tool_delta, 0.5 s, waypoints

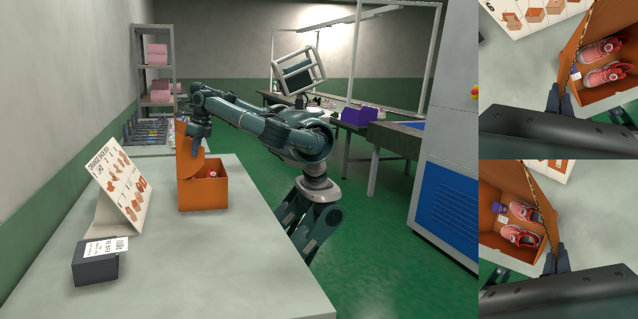R -227 326 1482, -15 98 -15, -72 0 69, 1. L -163 327 1121, -19 98 8, 42 1 91, 1. Base. Camera 587, 0 30 95, 100 -1 0

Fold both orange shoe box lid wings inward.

R506446508484507562499 L507555506515507438499 B500500500
